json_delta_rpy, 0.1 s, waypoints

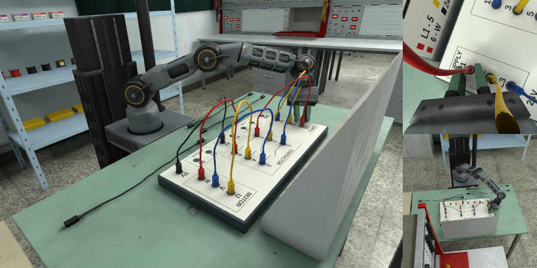R 643 234 61, 31 -54 -78, -87 -50 0, 22. Base. Camera 906 -589 431, -59 66 -46, 76 64 -5

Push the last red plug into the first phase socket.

{"arm": {"position": {"x": 9.2, "y": -17.1, "z": 33.8}, "rotation": {"roll": 0.3, "pitch": 0.4, "yaw": -0.1}}}
